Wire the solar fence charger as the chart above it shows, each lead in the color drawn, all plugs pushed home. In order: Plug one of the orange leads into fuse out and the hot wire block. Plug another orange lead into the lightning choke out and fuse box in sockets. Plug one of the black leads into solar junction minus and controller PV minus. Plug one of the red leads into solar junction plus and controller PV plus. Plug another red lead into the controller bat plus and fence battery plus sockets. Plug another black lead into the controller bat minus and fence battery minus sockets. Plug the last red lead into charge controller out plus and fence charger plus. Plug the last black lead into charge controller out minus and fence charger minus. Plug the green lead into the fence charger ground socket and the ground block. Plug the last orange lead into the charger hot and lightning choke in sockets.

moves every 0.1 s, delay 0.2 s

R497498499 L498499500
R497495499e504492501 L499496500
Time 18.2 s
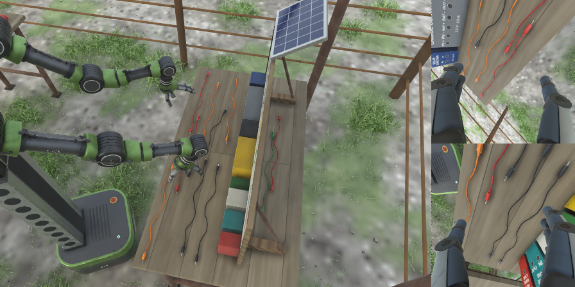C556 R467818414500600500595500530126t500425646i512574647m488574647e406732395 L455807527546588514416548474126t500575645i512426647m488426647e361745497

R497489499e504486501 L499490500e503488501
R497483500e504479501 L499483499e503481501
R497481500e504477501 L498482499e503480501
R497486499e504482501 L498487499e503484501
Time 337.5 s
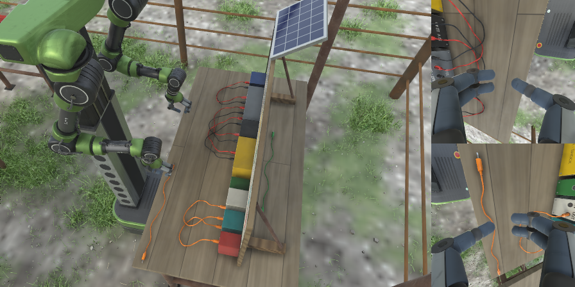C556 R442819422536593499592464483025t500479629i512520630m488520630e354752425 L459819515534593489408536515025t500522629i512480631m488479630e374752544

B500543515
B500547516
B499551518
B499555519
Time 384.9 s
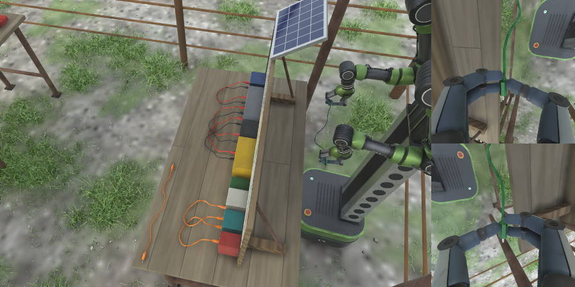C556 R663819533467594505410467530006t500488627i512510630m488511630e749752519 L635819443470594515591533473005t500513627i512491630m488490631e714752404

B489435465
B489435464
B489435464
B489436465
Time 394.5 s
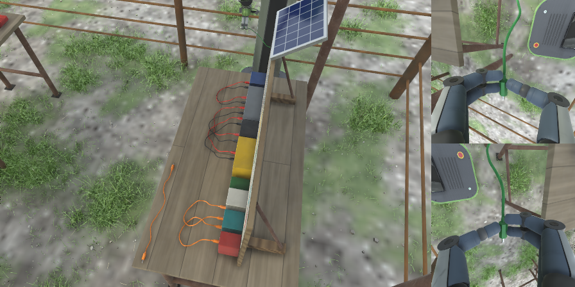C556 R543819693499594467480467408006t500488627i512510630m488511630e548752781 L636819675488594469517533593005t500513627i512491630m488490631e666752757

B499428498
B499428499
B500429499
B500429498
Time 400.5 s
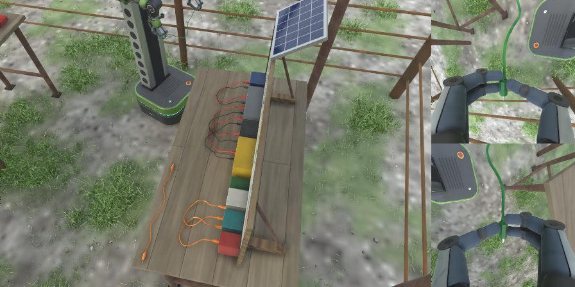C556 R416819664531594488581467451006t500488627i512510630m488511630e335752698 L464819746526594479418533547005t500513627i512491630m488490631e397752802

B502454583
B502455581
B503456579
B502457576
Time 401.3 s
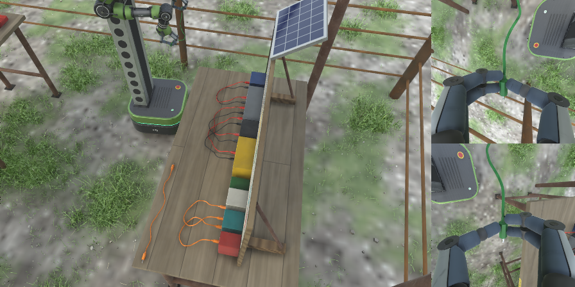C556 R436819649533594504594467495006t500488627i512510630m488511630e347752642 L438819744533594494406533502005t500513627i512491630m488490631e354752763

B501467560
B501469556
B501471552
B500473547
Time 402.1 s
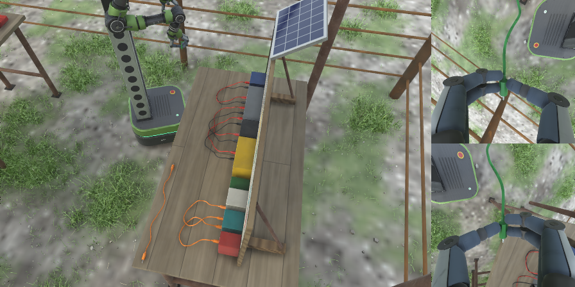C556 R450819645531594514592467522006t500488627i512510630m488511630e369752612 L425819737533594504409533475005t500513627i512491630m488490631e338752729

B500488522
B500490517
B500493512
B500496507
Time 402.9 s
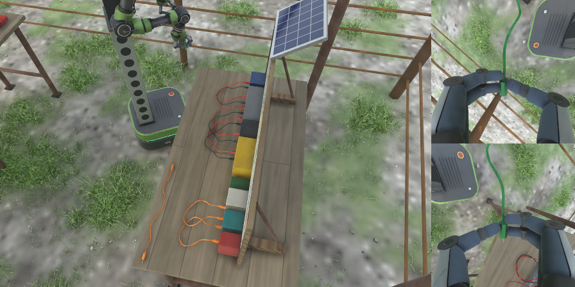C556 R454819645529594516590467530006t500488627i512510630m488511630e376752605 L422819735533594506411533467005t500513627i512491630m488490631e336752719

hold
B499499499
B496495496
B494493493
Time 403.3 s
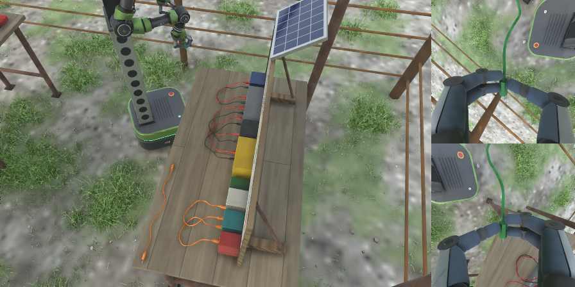C556 R454819645529594516590467530006t500488627i512510630m488511630e376752605 L422819734533594506411533467005t500513627i512491630m488490631e336752719

B495495495
hold
hold
hold
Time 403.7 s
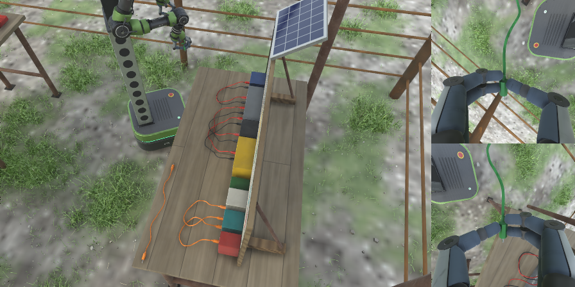C556 R452819641530594516590467529006t500488627i512510630m488511630e374752602 L421819731533594506411533469005t500513627i512491630m488490631e335752717

hold
hold
hold
hold
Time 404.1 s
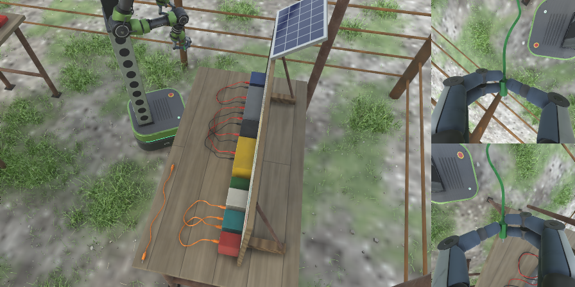C556 R453819642530594515590467529006t500488627i512510630m488511630e374752602 L422819732533594506411533468005t500513627i512491630m488490631e335752717

hold
hold
hold
hold
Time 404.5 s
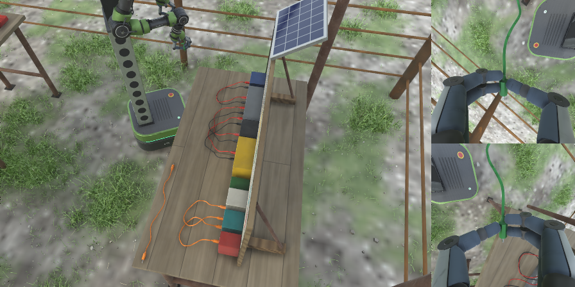C556 R452819642530594516590467529006t500488627i512510630m488511630e374752602 L422819731533594506411533468005t500513627i512491630m488490631e335752717

hold
B500498499
B500494498
B500488495
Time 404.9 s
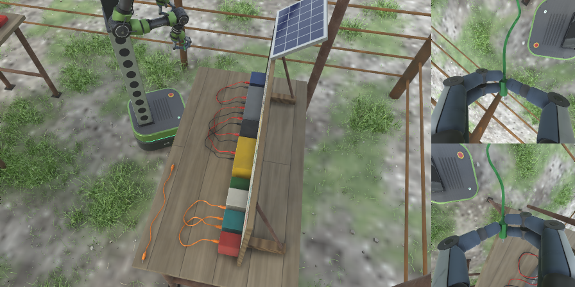C556 R452819642530594515590467529006t500488627i512510630m488511630e374752602 L422819732533594506411533468005t500513627i512491630m488490631e336752717

B500482493
B499477491
B499471489
B499466486
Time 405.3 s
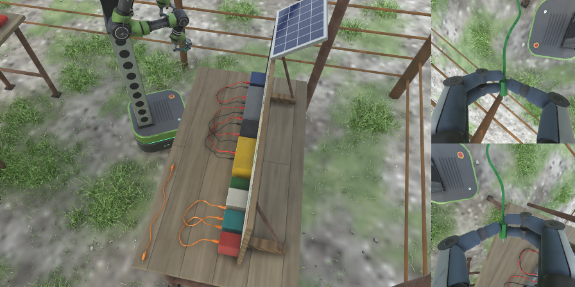C556 R454819632530594515591467527006t500488627i512510630m488511630e375752596 L426819723533594505410533471005t500513627i512491630m488490631e339752711

B499461485
B499456483
B499452481
B499448479
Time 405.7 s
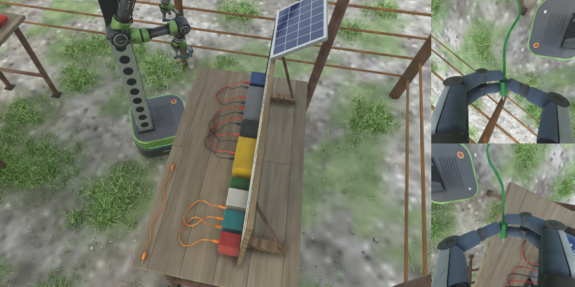C556 R458819612531594513592467522006t500488627i512510630m488511630e376752580 L434819703533594503409533475005t500513627i512491630m488490631e345752697

B498444478
B498441477
B498438476
B498435474
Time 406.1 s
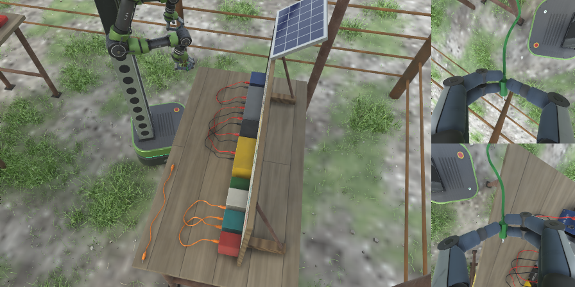C556 R461819583531594511593467516006t500488627i512510630m488511630e377752558 L443819676533594501407533481005t500513627i512491630m488490631e354752676

B498433473
B498431473
B497430473
B497429472
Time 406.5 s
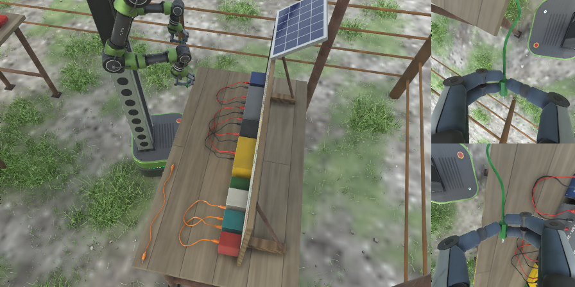C556 R462819548532594509594467508006t500488627i512510630m488511630e377752530 L451819643533594498406533489005t500513627i512491630m488490631e363752650

B497429472
B498430472
B498431472
B498431473
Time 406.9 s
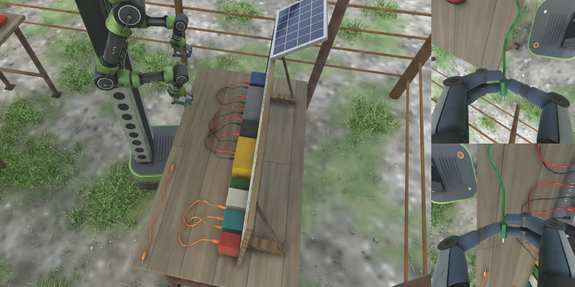C556 R460819512533594506594467500006t500488627i512510630m488511630e373752502 L457819607533594496406533497005t500513627i512491630m488490631e370752623

B497432474
B497435474
B498438475
B498440477
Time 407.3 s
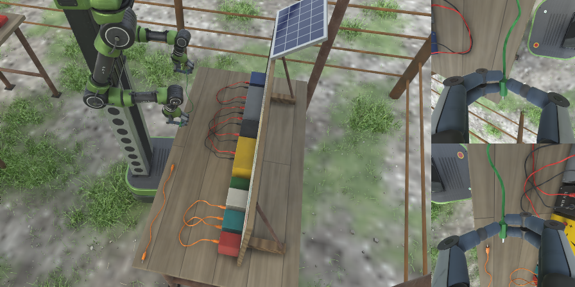C556 R455819479533594504594467493006t500488627i512510630m488511630e368752475 L460819573532594493406533504005t500513627i512491630m488490631e374752595

B498443478
B499447479
B499452481
B499456483
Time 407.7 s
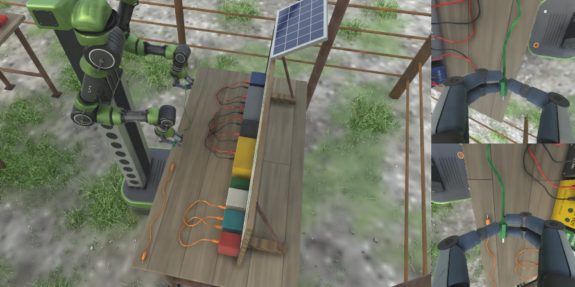C556 R449819451533594501593467487006t500488627i512510630m488511630e362752452 L460819545532594491406533510005t500513627i512491630m488490631e376752572

B499461484
B499465486
B499471488
B499476491
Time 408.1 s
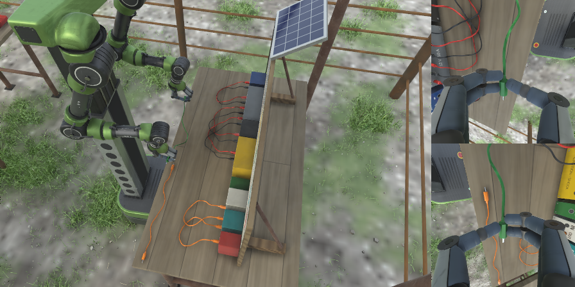C556 R445819434533594500593467483006t500488627i512510630m488511630e357752437 L460819528532594490407533514005t500513627i512491630m488490631e376752556

B500482493
B500487495
B500493497
hold
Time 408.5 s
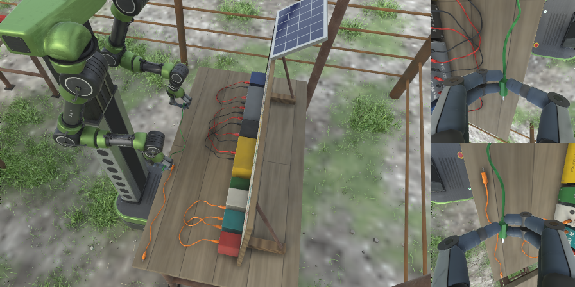C556 R441819425534594499592467481006t500488627i512510630m488511630e354752429 L459819518531594489407533516005t500513627i512491630m488490631e376752548

hold
hold
hold
hold
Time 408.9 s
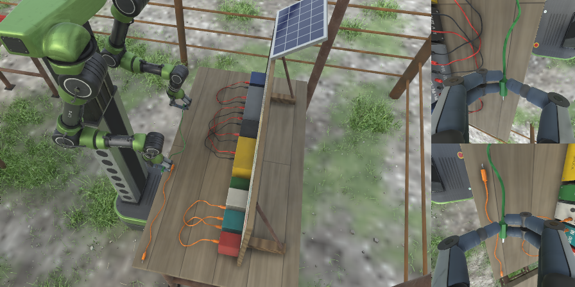C556 R441819425533594499592467481006t500488627i512510630m488511630e354752429 L459819518531594489407533516005t500513627i512491630m488490631e376752547

hold
B500497500
B500487500
B500473499
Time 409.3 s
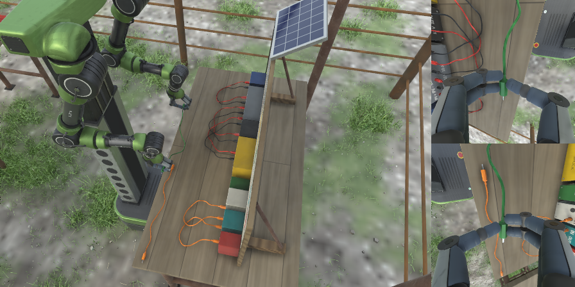C556 R441819424533594499592467481006t500488627i512510630m488511630e354752428 L459819517531594489407533516005t500513627i512491630m488490631e376752547

B499459499
B499450499
B499445499
B499447498
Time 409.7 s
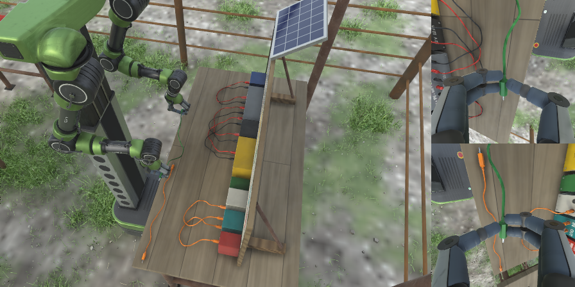C556 R438819410533594499592467481006t500488627i512510630m488511630e350752414 L456819503531594488407533516005t500513627i512491630m488490631e374752532

B499453499
B500465499
B500479500
hold
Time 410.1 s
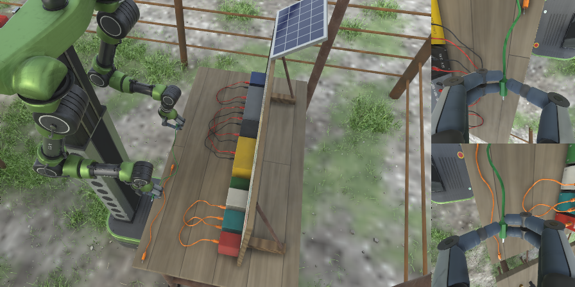C556 R433819386534594499592467480006t500488627i512510630m488511630e346752393 L451819479531594489407533517005t500513627i512491630m488490631e369752512

hold
hold
hold
hold
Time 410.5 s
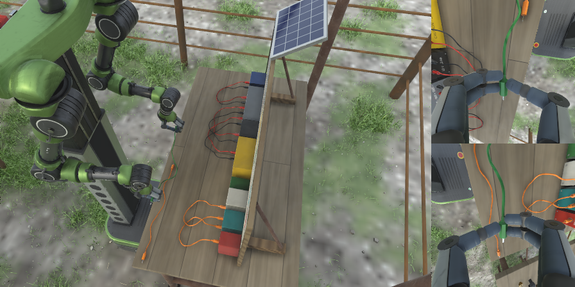C556 R434819388533594499592467481006t500488627i512510630m488511630e346752391 L451819481531594488407533517005t500513627i512491630m488490631e369752510

hold
hold
hold
hold
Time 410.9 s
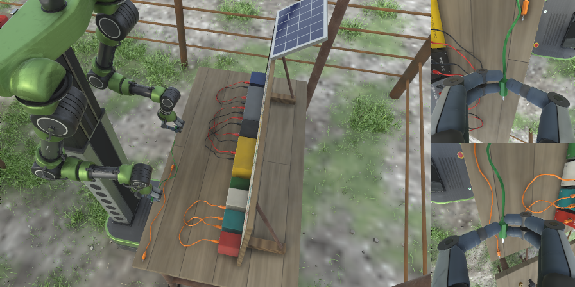C556 R433819387533594499592467480006t500488627i512510630m488511630e346752392 L451819480531594489407533517005t500513627i512491630m488490631e369752510

hold
R510502499499493499500 L509502494501508499500
R519505495498487498500 L518504486503515498500t500492496i500507496m500509495
R526507492497482498500t500507496i500493496m500492496 L526505481505521497500
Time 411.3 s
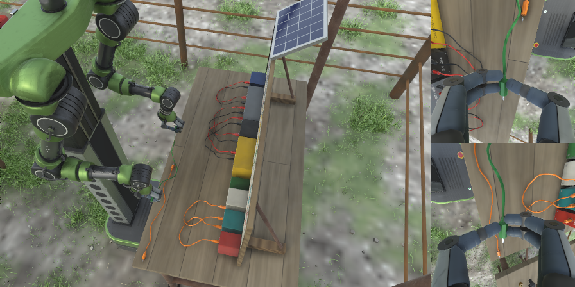C556 R435820387534594500593466484006t500488627i512510630m488511630e346752392 L453820479531594488408533521005t500513627i512491630m488490631e370753511

R527507492496480498500 L528505479505522497500t500492497
R527506493496480499500t500507497i500493497 L528505480505523497500
R526506494496480500500 L527506480505522497500m500508495
R525504494496480500500 L526506481504523497500
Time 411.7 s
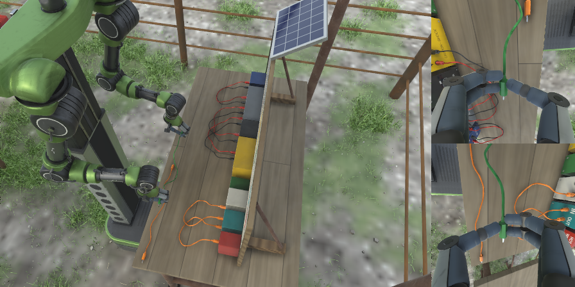C556 R443822385536593504593464505006t500488627i512510630m488511631e354756391 L461821473531594486417534544005t500513627i512491630m488490631e381757511

R523504493496480500500 L526505480504522497500
R523503493496480501500 L526505480504523497500
R523503493496480502500 L526505480505522497500t500493496
R523502493496481502500 L526505480505522497500
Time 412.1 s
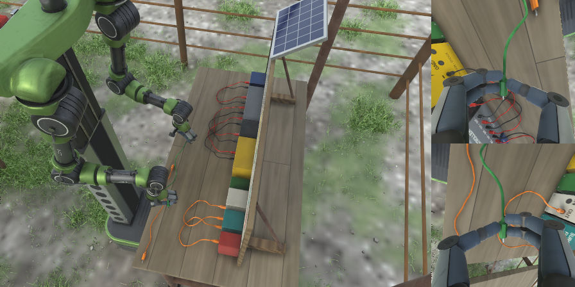C556 R452823383534594508589465529006t500488627i512510631m488511631e363760390 L471823466530594482433534566005t500513627i512491630m488489631e392761508

R522501493495481503500 L526505480505522498500
R521501493495481503500 L526505481506522501500
R521501493496481504500 L525504481508522503500
R522502492496481504500 L525504481508521504500
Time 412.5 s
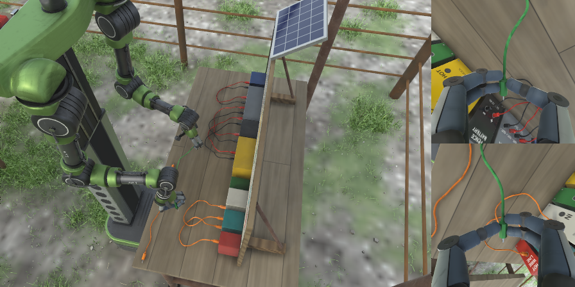C556 R461824380527596511579471554006t500488627i512510631m488511631e372762389 L482826459525595481457529586005t500513627i512491630m488489631e402763503

R523502492496480503500 L525504481509521504500
R523503493497480503500 L525504482509521505500
R523503494497480503500 L524504482509521505500
R523503494497481503500 L524504481508520505500
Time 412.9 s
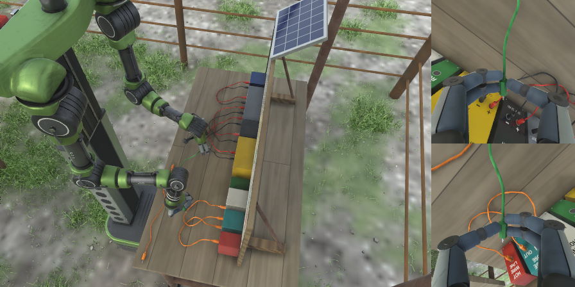C556 R469826378520597513565477572006t500488627i512510631m488511631e382763388 L491828452514598486480517596005t500513627i512491630m488489631e414764495

R523503494497481503500 L524504481508520504500
R523503493497480503500 L525504481508521504500
R524503493496480503500 L524505481509521504500
R524503493496480503500 L525507481509521505500
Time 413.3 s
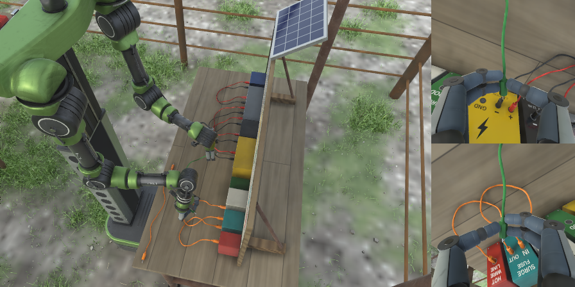C556 R476827376514598513549481585006t500488627i512510631m488511631e391764388 L498829447507599492500508600005t500513627i512491630m488489631e426762486

R524503494497481503500 L525509482508520504500
R523503494497481504500 L522515486505514503500
R523503495497481503500 L517519491503508501500
R519502496497483503500 L512519496
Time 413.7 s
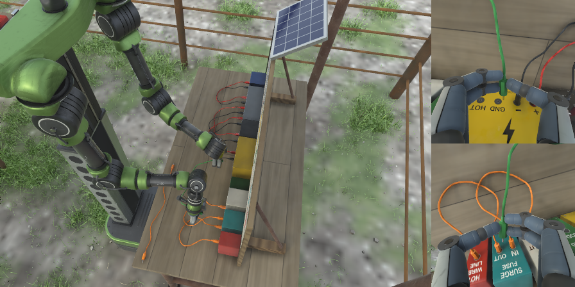C556 R485828373507599512528486595006t500488627i512510631m488511631e400763387 L507833441500600501524499597005t500513627i512491630m488489631e437758476

R514501497498487502500 L508516499500501500500
R508501498498492501500 L504510500
R504500499499496500500 L502505500
R501500500
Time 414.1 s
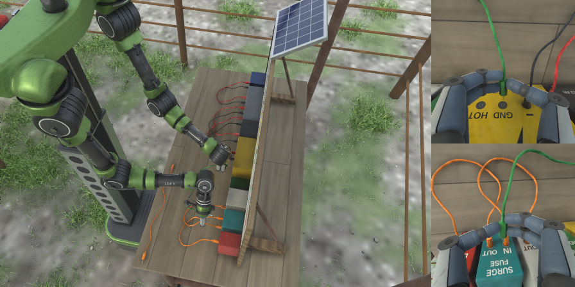C556 R491829372502599510512490599006t500488627i512510631m488511631e406763387 L511839440499600502526498596005t500513627i512491630m488489631e442756472

hold
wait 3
R499499501
hold
R498498502 L498499501
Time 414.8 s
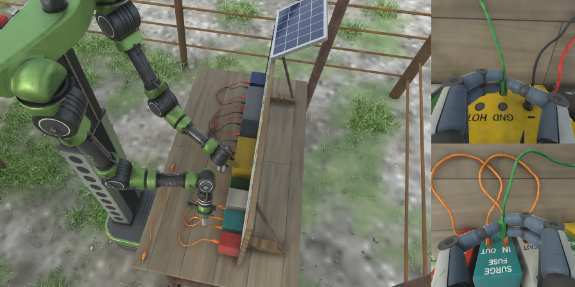C556 R492829372502600510511490599006t500488627i512510631m488511631e406763387 L511839440499600502526498596005t500513627i512491630m488489631e443755472

hold
L498499501
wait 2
L503499500
L507499499
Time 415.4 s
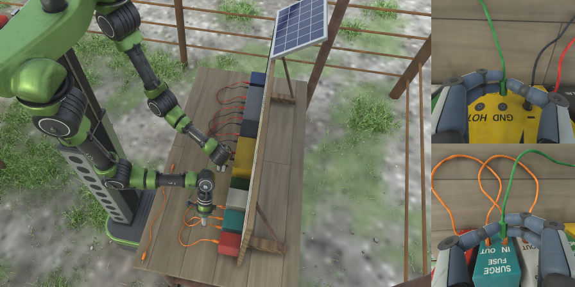C556 R491829372502600510511490599006t500488627i512510631m488511631e406763387 L511839440499600502526498596005t500513627i512491630m488489631e442756472

L509499499
L509498499500500499500
L507499499
L506499499
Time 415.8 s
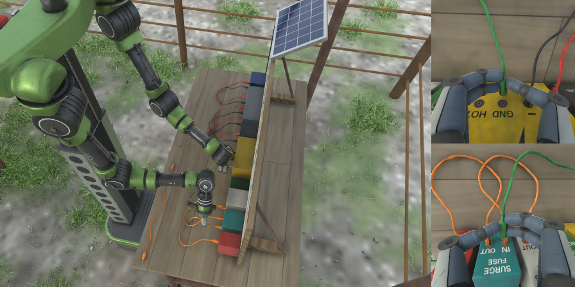C556 R491829372502600510511490599006t500488627i512510631m488511631e406763387 L514839439500600502526498596005t500513627i512491630m488489631e445754471

L506499499
L505499499
L504499499
hold
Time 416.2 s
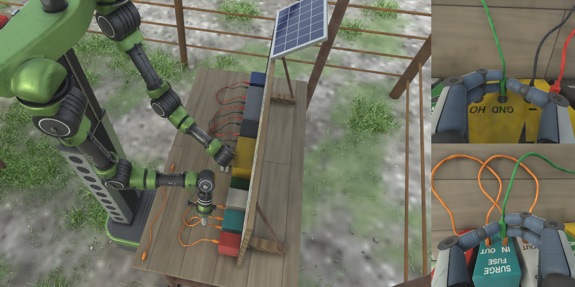C556 R491829372502600510511490599006t500488627i512510631m488511631e406763387 L516839439500600502526498596005t500513627i512491630m488489631e447753469

hold
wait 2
L504498500t500490495i500509495m500511494
L508498500t500489494m500512493
L511498499i500509494
